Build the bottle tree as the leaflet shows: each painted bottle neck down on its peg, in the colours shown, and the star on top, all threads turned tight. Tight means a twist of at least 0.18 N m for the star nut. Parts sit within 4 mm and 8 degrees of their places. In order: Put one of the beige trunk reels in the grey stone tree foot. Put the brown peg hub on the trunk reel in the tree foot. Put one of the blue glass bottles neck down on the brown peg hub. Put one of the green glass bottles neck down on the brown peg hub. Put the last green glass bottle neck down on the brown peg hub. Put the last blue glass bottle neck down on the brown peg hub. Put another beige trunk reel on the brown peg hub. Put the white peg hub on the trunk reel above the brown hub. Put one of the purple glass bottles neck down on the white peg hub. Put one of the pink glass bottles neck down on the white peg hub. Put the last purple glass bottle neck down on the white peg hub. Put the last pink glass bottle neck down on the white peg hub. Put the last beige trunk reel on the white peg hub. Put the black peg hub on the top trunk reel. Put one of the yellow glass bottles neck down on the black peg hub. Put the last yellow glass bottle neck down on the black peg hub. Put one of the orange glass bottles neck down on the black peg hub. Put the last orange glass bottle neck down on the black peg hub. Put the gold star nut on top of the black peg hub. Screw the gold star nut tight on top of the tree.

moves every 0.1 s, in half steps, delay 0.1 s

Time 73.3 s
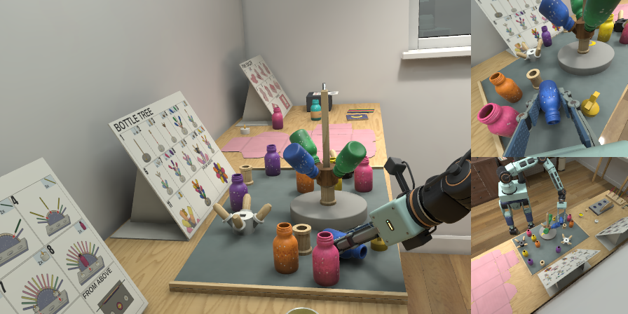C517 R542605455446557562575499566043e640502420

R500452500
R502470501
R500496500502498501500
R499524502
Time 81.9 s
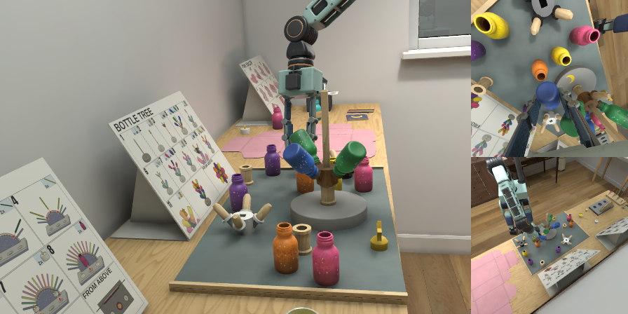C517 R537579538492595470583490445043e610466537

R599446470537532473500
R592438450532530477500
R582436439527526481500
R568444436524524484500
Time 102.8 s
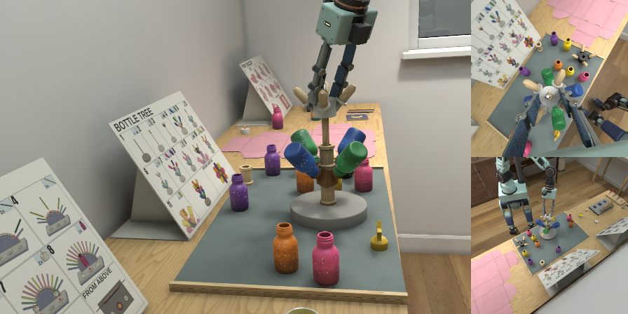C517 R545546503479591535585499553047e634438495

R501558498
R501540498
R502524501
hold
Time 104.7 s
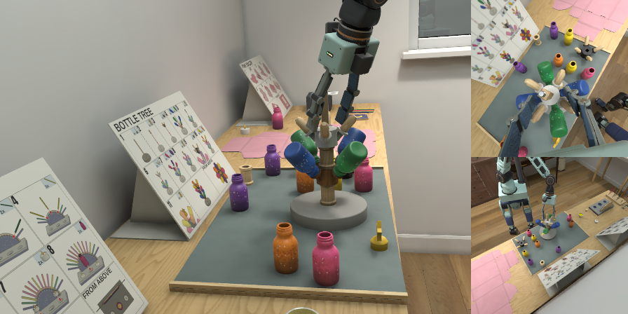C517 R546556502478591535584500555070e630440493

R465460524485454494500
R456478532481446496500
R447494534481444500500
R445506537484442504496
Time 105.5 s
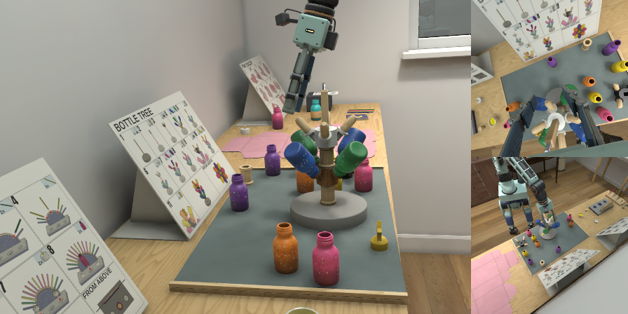C517 R528551513467594493524516596063e628443521

R449544544485432529500
R449552547487432534500
R452558546488434540500
R453562544490434545500
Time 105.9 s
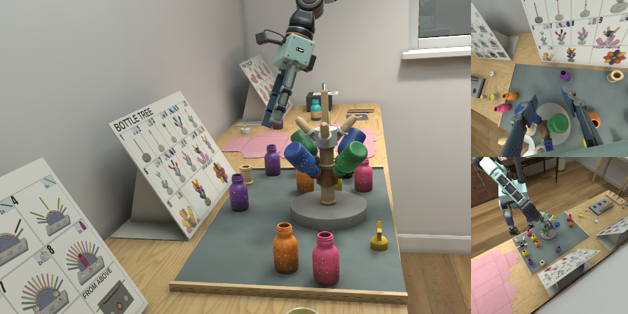C517 R516560522461585465471525593060e622462550

R454564543490440548500
R454570538491444550500
R457576526494456545500
R462578513496468537500
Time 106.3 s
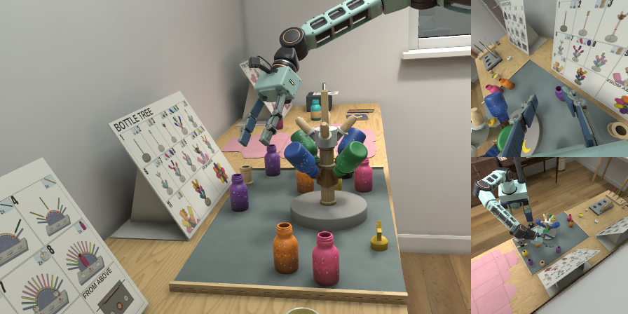C517 R506574531457567440426513566060e619498571

R474562496498482522500
R487542490499494509500
R495518492
R498506496
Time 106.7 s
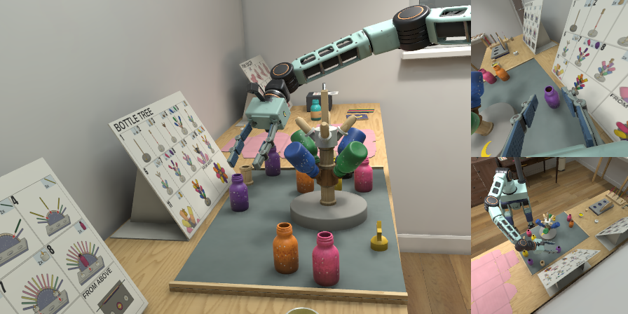C517 R500587532457558431415500553060e613519569

hold
hold
hold
hold
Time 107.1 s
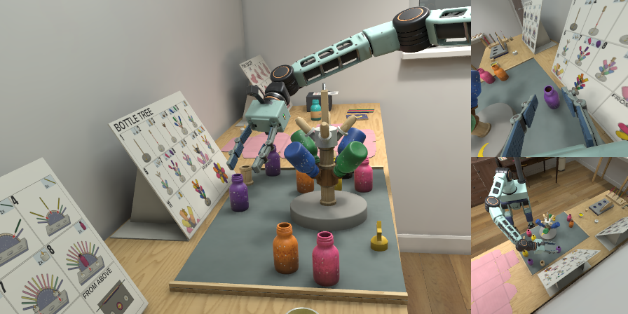C517 R500588532456558431416499554060e613520569

hold
R499510495
R494522490
R488540481
R484554476
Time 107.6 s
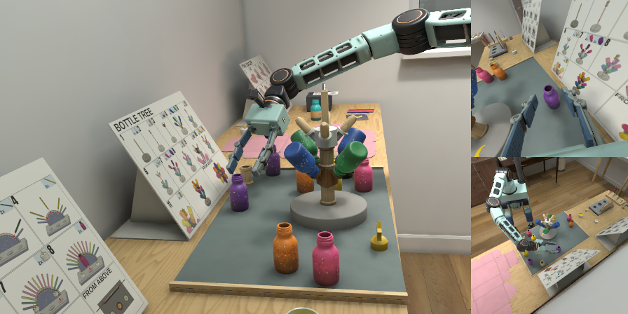C517 R499591530456558431416499554060e613521568

R485554475
R488546481
R491532488
R493522491500502500473
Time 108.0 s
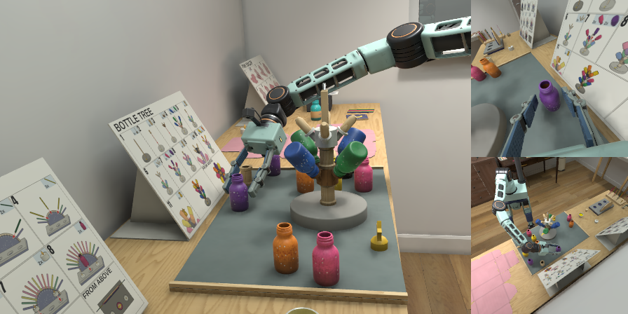C517 R496601526456558431415500553060e608529563

R496512495
hold
R500500500
hold
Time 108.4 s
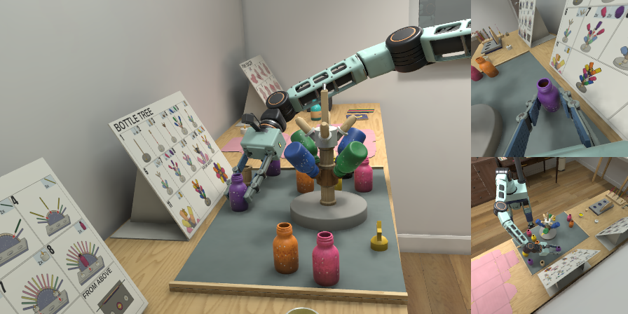C517 R495604525456558431416500554043e607531562

hold
R500500500
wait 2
R500486500
R502470501503500499500
R511456513515498495500
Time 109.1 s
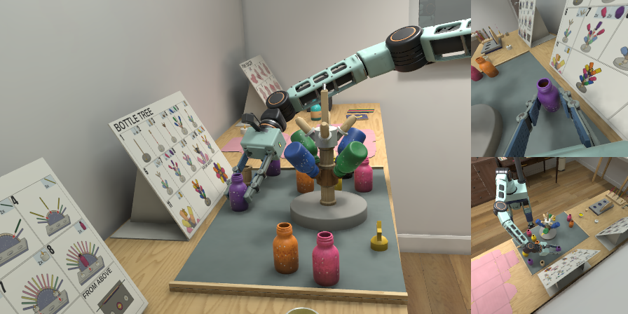C517 R495603524456558432416500554043e607530562

R522456525530496488500
R531468537545496483500
R538486546555494477500
R540498549560494473500e477400449
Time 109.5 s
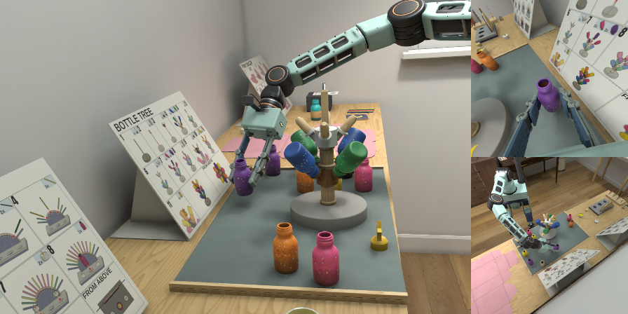C517 R500595530462574445415495552043e608511564

R539502551560494473500e471414434
R541504552563492472500e465430421
R539506551561492471500
R540510549560492468500
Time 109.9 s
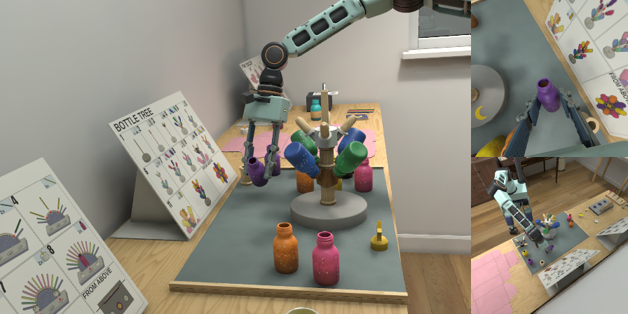C517 R509595541480596482411490544043e603492551

R539512551560492468500
R539516551560492468500
R539520548559492467500
R535528544553494469500
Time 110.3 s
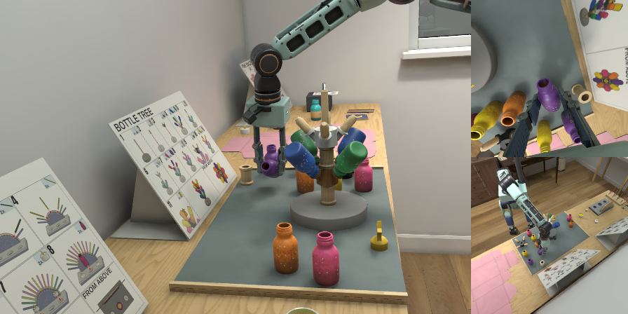C517 R517597553502597525407493535043e594490533

R528534535545496475500
R519538523528496484500
R508536510514498492500
R503522502
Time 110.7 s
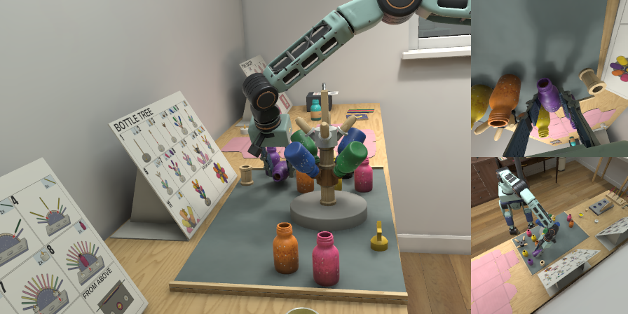C517 R523603561517583554405500531043e587502521

hold
hold
hold
hold
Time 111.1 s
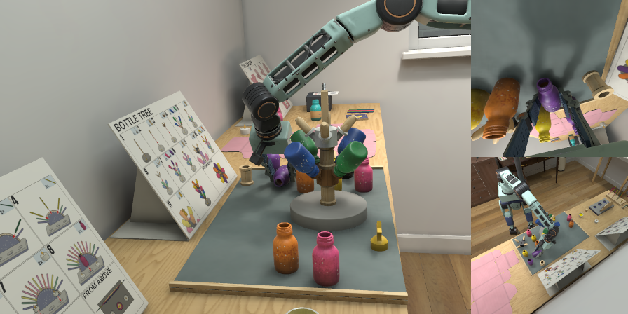C517 R524606561518581555405500531043e586504520

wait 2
R500500500500500500511
R500498500
R500498500492500502500
R500498500483500506500
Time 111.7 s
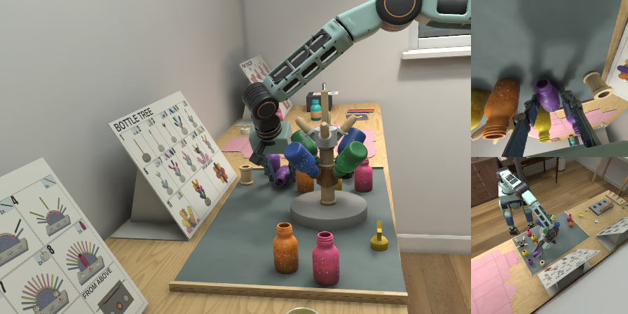C517 R524606561518581555405500531053e587504520

R502498504469500509500
R502498504454500515500
R503498506443500518500
R501498505438500519500
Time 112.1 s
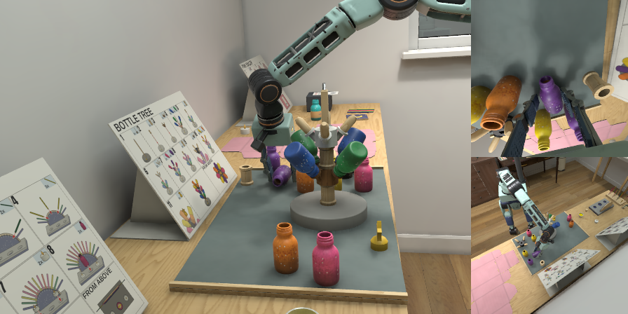C517 R524606561512593536405501531054e591497531

R501500505437500521500
R501502505436500522500
R500500507439500520500
R500500507445500519500
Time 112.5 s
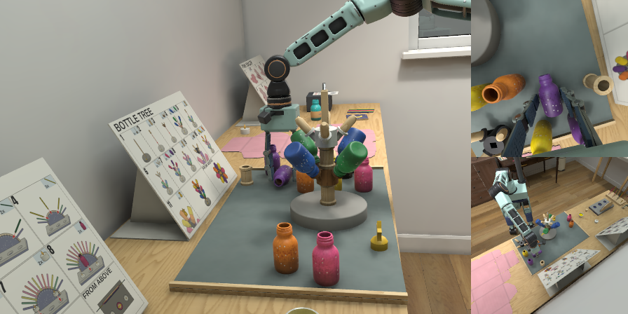C517 R525606562498600491405501530054e604497555

R500502504460500513500
R501502503476500509479
R501502498488500505500
R500502500
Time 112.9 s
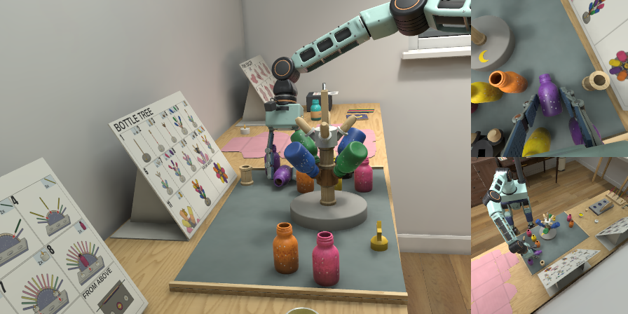C517 R525606563488592462405500530053e611509566

R500504500
R500502500
R500490500
R501472498503500499500
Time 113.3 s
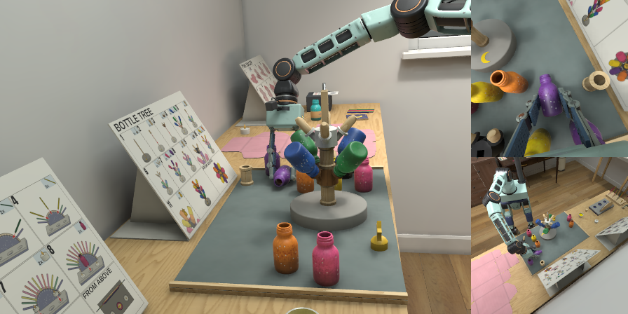C517 R525606563487591460405500530043e611510567

R508442491506500497500e509448501
R516418484512500491500e514422492
R525404473520500486500
R533398464527500481500
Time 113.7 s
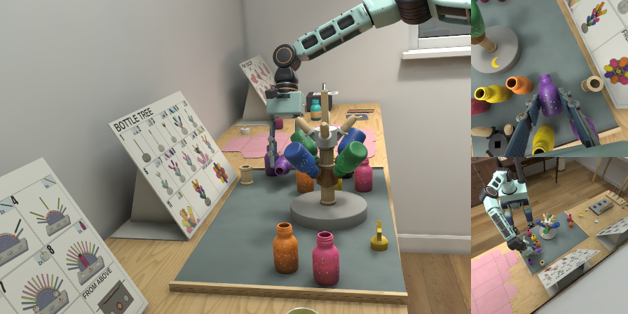C517 R527595561490593465405501531043e614499566

R539398458532502477500
R540398456535502476500
R541402454535500476500
R541402454535500476500
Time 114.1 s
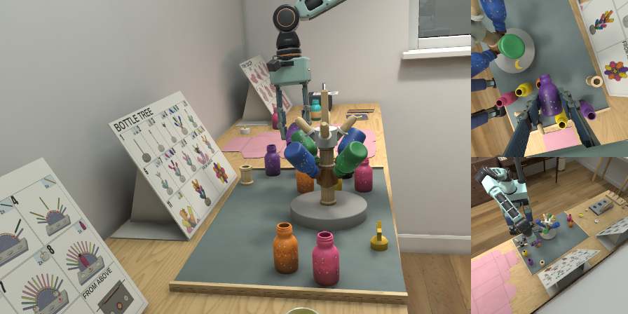C517 R534573553503599487406507533043e614474553

R542404453535502476500
R541404450536502475500
R541410450538502476500
R538420448537502477500
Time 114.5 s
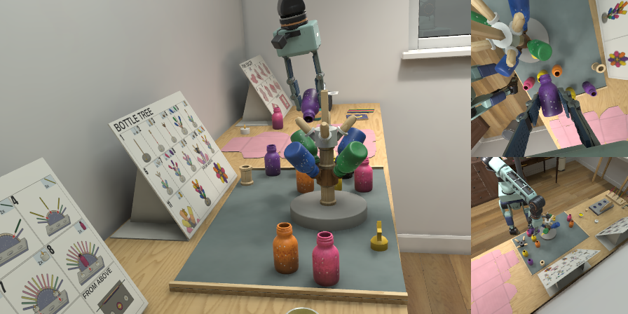C517 R544552543519597513408513536043e614460535

R528446445529500482500
R515480446520500486500
R506506459511500490500
R498520471e483516493
